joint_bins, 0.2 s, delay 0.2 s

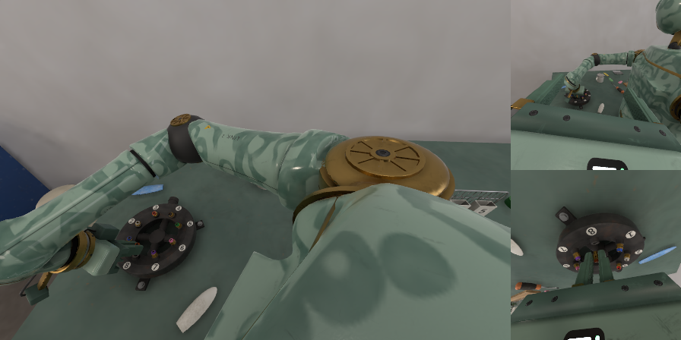R joints 86 14 -96 91 127 -141 -141, 455 -112 77, 2 -47 -88, 100 6 -1, 11. L joints 21 48 30 129 -72 94 -63, 314 241 408, 10 -99 -7, -99 -10 -12, 110. Torso joints 338. Base. Head -61 44. Camera 106 -71 529, 35 -63 -69, -87 -48 0

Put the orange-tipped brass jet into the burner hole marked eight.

125 125 130 124 123 128 125 0 128 128 128 128 128 128 128 255 128 128 128 128 128 128
